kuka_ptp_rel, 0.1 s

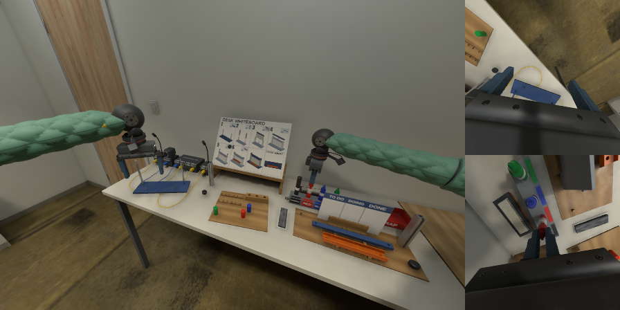R joints 87 79 -84 111 90 -93 -13, 663 -539 147, 0 0 -100, -70 72 0, 12. L joints 100 48 -88 111 -80 97 -116, 716 186 262, 0 0 -100, 0 100 0, 110. Torso joints 589. Base. Camera 151 -24 580, 88 -21 -44, -23 -97 0

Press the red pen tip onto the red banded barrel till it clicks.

R: PTP_REL {A1 -0.31, A2 0.01, A3 -0.09, A4 0.01, A5 -0.19, A6 0.36, A7 -0.01}
R: GRIP(0.3)
